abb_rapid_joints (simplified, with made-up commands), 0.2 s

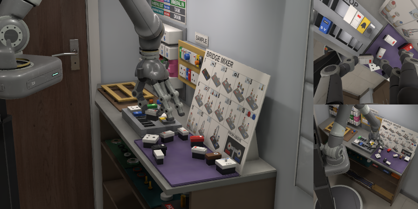R joints -48 30 -22 121 8 36 21, 464 217 109, 3 -2 -100, 96 -27 4, 39, tips 0 -32 175, 30 99 175, 0 30 177, -30 99 175. Torso joints 854. Base. Camera 1068 -1284 633, -35 89 -30, 93 36 0
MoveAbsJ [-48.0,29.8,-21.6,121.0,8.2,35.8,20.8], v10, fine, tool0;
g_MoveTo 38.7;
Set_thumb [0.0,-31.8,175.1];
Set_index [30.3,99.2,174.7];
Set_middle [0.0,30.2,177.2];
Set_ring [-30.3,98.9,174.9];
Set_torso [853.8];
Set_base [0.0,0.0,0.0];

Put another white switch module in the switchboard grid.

MoveAbsJ [-50.6,28.3,-17.2,122.5,5.6,34.2,15.7], v300, fine, tool0;
g_MoveTo 23.7;
Set_thumb [0.0,-12.2,169.0];
Set_index [30.3,98.0,175.3];
Set_middle [0.0,0.6,166.6];
Set_ring [-30.3,97.7,175.5];
Set_base [0.2,0.0,0.0];
